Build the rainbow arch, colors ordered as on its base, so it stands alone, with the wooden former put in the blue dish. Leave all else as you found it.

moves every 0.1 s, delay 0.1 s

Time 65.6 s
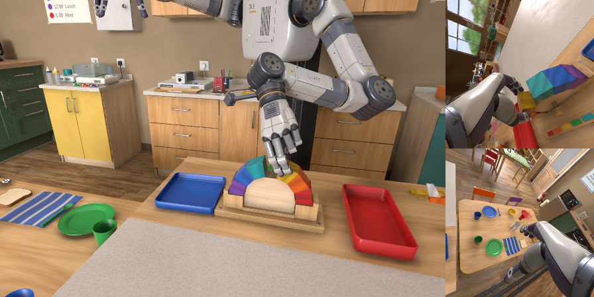C522 R430484460500600500416500446096t515488623i521606624m504606625r487607622l472604602e439454554 L534562386540591488526501597061t515492624i524416626m506416626r490457557l478459552e599538434

L502478527503499513500r500501504l500501503
L508488535504499517500r500499504l501502503
L512499541506499520500r500500502l501501503
L513504542506499521500t500499500
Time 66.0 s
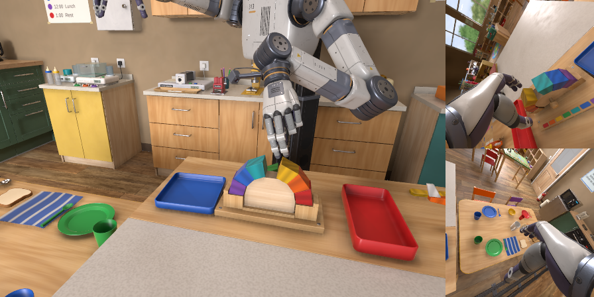C522 R430484459500600500416500446096t515488623i521606624m504606625r487607622l472604602e439454554 L534555397524597492525501597075t515498625i524408626m506409626r490458563l479461557e606540441

L513511543506499522500r500501501l500500502
L512518543506499522500r500501501
L512525542506499521500r500501502
L512530542506499521500
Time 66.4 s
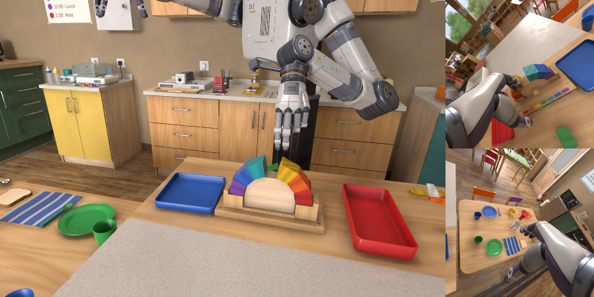C522 R430484460500600500416500446096t515488623i521606624m504606625r487607622l472604602e439454554 L538560413496600501524501597074t515498624i524408626m506409626r490459565l479461559e621545464

L512535540505499520500
L511538538505499519500
L508536530503499515500e523481562
L504530522502499511500
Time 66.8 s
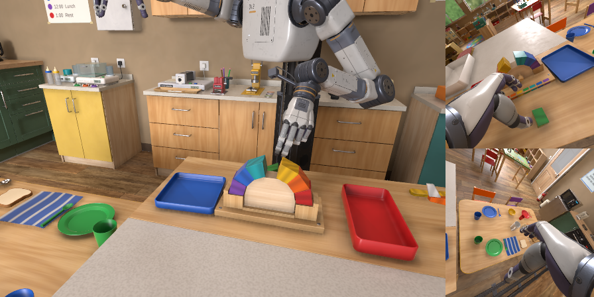C522 R430484460500600500416500446096t515488623i521606624m504606625r487607622l472604602e439454554 L541573428471595507523499597074t515498624i524408626m506409626r490460566l479461559e633540493

L500521511501499506500
L498513505501500503500
L499506501
hold
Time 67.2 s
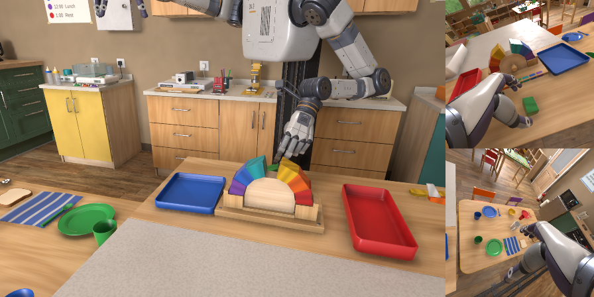C522 R430484460500600500416500446096t515488623i521606624m504606625r487607622l472604602e439454554 L541580432464593508522500597074t515498624i524408626m506409626r490460566l479461559e634538499

hold
L500500500
hold
L498506500t500496500i500509500m500505500
L496515501
